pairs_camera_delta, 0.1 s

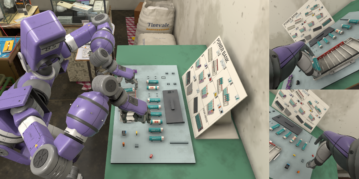R 8 119 973, 1 74 68, 100 0 -1, 51, tips 15 2 124, 15 92 126, 6 44 75, -10 41 66. L -29 -7 1262, 14 72 68, -99 10 10, 41, tips 15 -7 125, 15 -81 125, 6 -45 63, -10 -42 56. Base. Camera 911, -1 -73 -68

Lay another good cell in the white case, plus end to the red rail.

R: position x=+0 y=+0 z=+0 thumb thumb_x=+0 thumb_y=+0 thumb_z=+1 index index_x=+0 index_y=+0 index_z=+0 middle middle_x=+0 middle_y=+0 middle_z=+0 ring ring_x=+0 ring_y=+0 ring_z=+0 | L: position x=+0 y=+1 z=+1 grip=-16 thumb thumb_x=+0 thumb_y=-15 thumb_z=-1 index index_x=+1 index_y=+14 index_z=-1 middle middle_x=+0 middle_y=+0 middle_z=+0 ring ring_x=+0 ring_y=+0 ring_z=+0 | base forward=+0 left=+0 turn_left=+0.0
